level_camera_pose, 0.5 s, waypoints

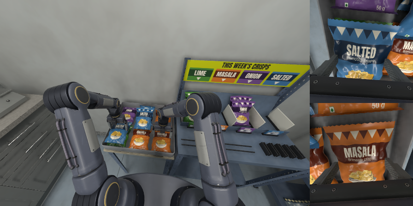R 54 719 380, -2 98 -20, 100 0 -10, 110. L -268 673 416, -2 98 -19, 99 0 -11, 110. Base. Camera 1542, 0 70 71, 100 0 0
R513680345498598480600500490110 L433668354498598481599500489110 B500500500

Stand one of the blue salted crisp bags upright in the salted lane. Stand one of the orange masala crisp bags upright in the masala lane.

R514690345498598481599500489100 L433678354498598481599500489100
